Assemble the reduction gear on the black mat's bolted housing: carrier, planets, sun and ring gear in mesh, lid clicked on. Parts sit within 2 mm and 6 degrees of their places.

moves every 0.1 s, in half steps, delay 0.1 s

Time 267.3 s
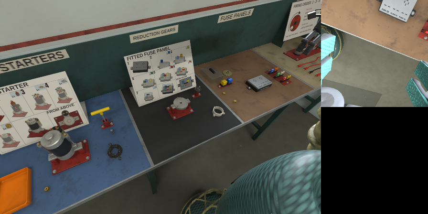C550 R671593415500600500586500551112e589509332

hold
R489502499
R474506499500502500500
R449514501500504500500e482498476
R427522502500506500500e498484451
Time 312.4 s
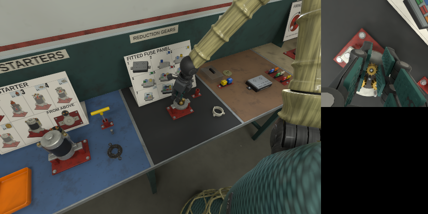C550 R523656400484598512560500580019e602502386

hold
R500500500500500500510
R500500500500500500507
hold
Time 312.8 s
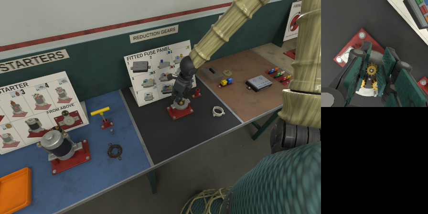C550 R523656400484598512560500580029e603502386

hold
R501496498
R500482500
R493468497500500500520
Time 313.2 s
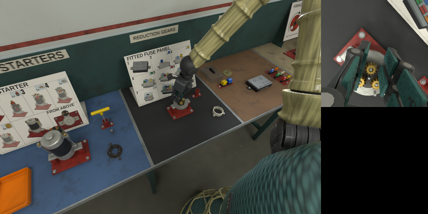C550 R523653400484598512560500580026e604502386

R475462487500504500500
R451472478500508500500e472486485
R425490466500510500500e422486482
R411508459500512500500e387488477
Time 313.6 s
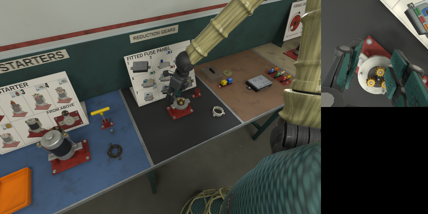C550 R511649394485598513565500576046e598499382

R405514457500516500500e377492470
R404512456499516502500e383498466
R404510456501514503500e391502465
R402512455501514503500
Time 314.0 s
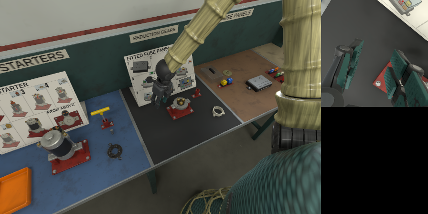C550 R493652385487598515572499569046e572498374

R402514455499514502500
R404514456499514502500
R404512456499516502500e410520466
R404514456499516502500e414524467
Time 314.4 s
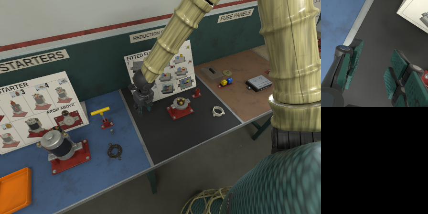C550 R472655375488598516580499560046e550502365

R405516457499514502500e418526467
R405516457501514503500e419530465
R405516457502514501500e422532464
R411518459500514500500
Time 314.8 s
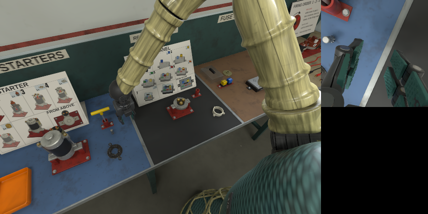C550 R451658365490598518586499551046e532508357

R420516463499512502500
R435512470501510503500
R456506480501506503500
R475504488499504502500
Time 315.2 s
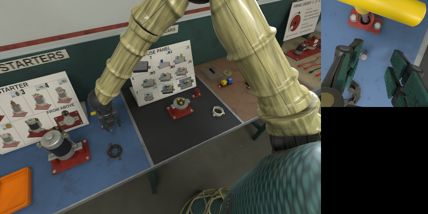C550 R437661357492598519590499544046e521514350

R488502497
hold
hold
R501498498
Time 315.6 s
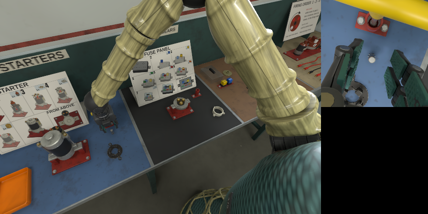C550 R435662357491598519590500543046e520515350

hold
R500504500
R498518504
R495530506
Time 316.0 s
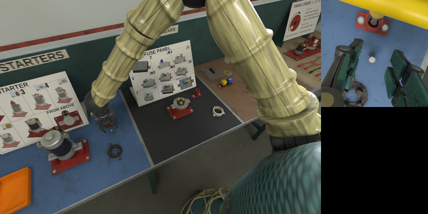C550 R435663357491598519590500543046e519516350

R495536506e480524506
R497536507e482522505
R499530506e484518501
R498520504e487512499
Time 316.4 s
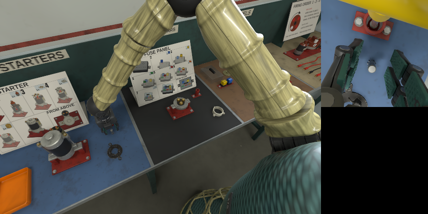C550 R434671359491598518590500543046e515521351

R499510502e494506499
Re498502499
hold
R501498498
hold
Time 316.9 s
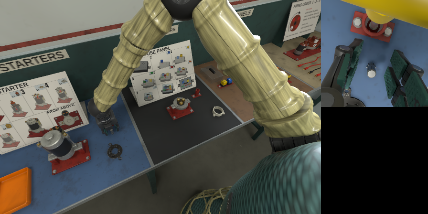C550 R434672359491598519590500543046e514521350

R500500500500500500460
R500500500500500500460
R500500500500500500460
R501500498500500500468
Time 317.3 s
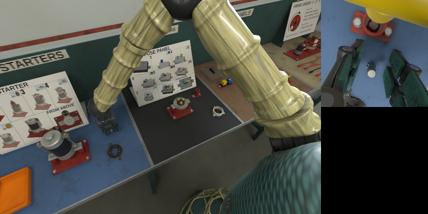C550 R434672359491598519590500543012e514521350

hold
hold
R500498500
R500486500
R502470501
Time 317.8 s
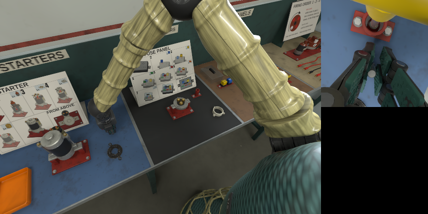C550 R434671359491598519590500543012e515521350

R521456507500506500500
R547452517500516500500e545458503
R572456526500522500500e554452503
R589460532500528500500e559448496
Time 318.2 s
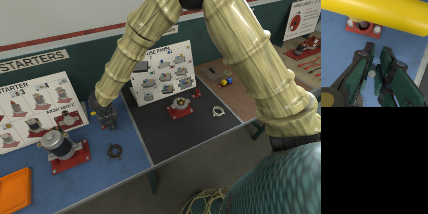C550 R441663362492598519593500536012e524512351

R596462535501532498500e562450495
R598462536499532497500e562452495
R600464537499532497500e562456495
R602466538501534498500e564458494
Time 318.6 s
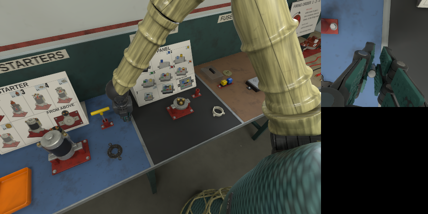C550 R462655370497598520599501514012e538501350

R602470538501532498500
R603474538501532498500
R602476538501532498500
R602478538501532498500e560472499
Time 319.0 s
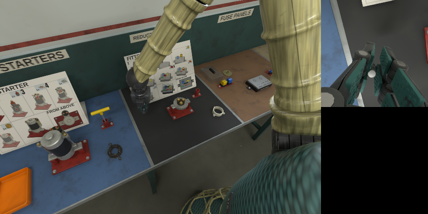C550 R484649379501598521599501489012e552493348

R602480538499532497500e560476503
R604484541499534497500e555478499
R604488541501534498500e553480495
R603492538501532498500e547484497
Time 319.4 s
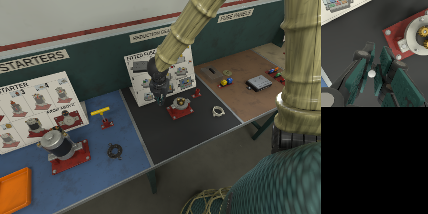C550 R506645389506598519594501466012e565488350

R598498536501530498500e538488500
R589504532501528498500e526492501
R567506526501522498500
R544506518501514498500
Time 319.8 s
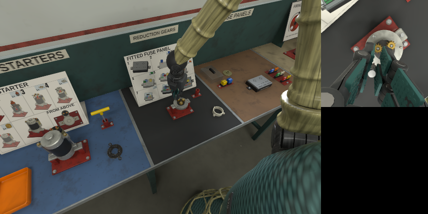C550 R527645397511598517583500445012e573486351

R524504509501508498500
hold
hold
R498506499500496500500
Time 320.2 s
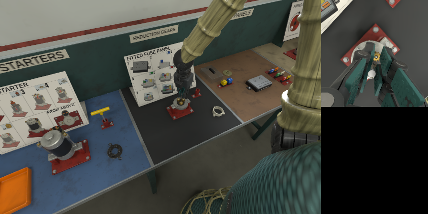C550 R531646398512598517581500442012e572486351

R497514501500492500500
R499518502500492500500
R498516499502494501500
R499514497
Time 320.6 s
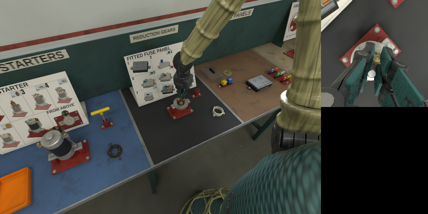C550 R530649399511598517584500446012e569488352

R501514498
R500514500
R500512500
R500506500
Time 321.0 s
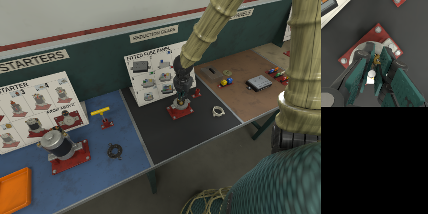C550 R530652399511598518584500446012e566489352

hold
hold
R498500499500500500516
hold
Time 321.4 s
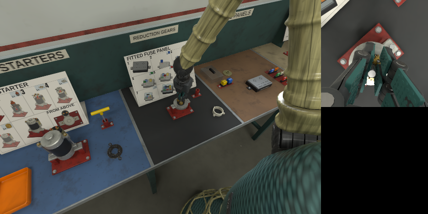C550 R530653399511598518584500446017e565489353

hold
hold
R501492498e516496503
R501478498e529490498
